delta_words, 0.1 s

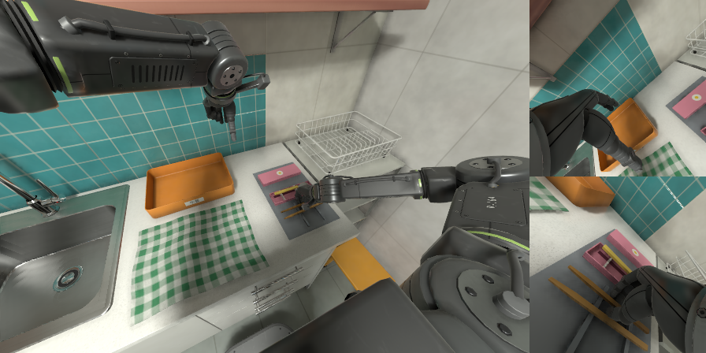R 145 565 416, 0 100 0, -40 1 92, 14, tips 13 26 105, 20 53 105, 5 53 105, -8 34 55, -18 33 50. L -97 240 425, 0 100 0, 39 0 -92, 81, tips 13 11 103, 20 -89 104, 6 -90 105, -8 -34 56, -18 -33 50. Base. Camera 588, 0 70 71, 100 0 0

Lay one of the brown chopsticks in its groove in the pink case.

R right 0 close 9t500507499i500496500m500496500l500500500 L right 0 tipaway 0t500500500i500500500m500500500r500500500l500500501 B500500500
